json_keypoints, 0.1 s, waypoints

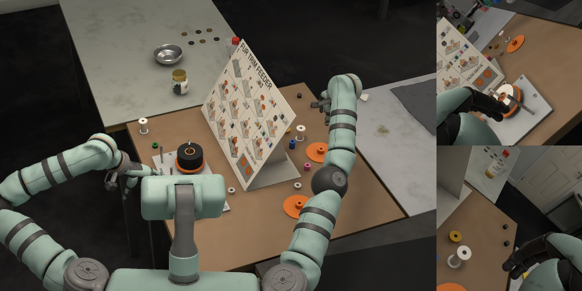R 805 -366 160, 0 1 -100, 99 13 0, 45, tips 13 10 104, 18 68 105, 4 68 105. L 501 140 132, 0 0 -100, -45 89 0, 81, tips 13 11 103, 18 -89 104, 4 -89 106. Base. Camera -699 -111 1428, 73 3 -68, 4 -100 0
{"right": {"points": [805.9, -367.2, 280.3, 773.1, -370.4, 160.4, 837.9, -362.1, 160.2], "thumb": [12.8, 10.4, 104.5], "index": [17.6, 68.2, 105.3], "middle": [3.8, 68.4, 105.2]}, "left": {"points": [500.9, 140.1, 252.3, 477.9, 185.0, 132.4, 523.3, 95.2, 132.3], "thumb": [12.5, 10.7, 103.1], "index": [18.2, -89.4, 104.1], "middle": [3.6, -89.4, 105.6]}, "base": [0.0, 0.0, 0.000]}

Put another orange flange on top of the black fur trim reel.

{"right": {"points": [807.8, -372.1, 202.2, 777.0, -377.6, 81.8, 841.4, -365.1, 82.6], "thumb": [12.9, 10.2, 104.5], "index": [17.6, 67.8, 105.2], "middle": [3.8, 68.2, 105.2]}, "left": {"points": [500.2, 140.1, 252.3, 477.5, 185.1, 132.3, 523.5, 95.6, 132.2], "thumb": [12.6, 10.6, 103.2], "index": [18.1, -88.6, 104.2], "middle": [3.7, -89.6, 105.5]}, "base": [-0.1, -0.4, 0.001]}
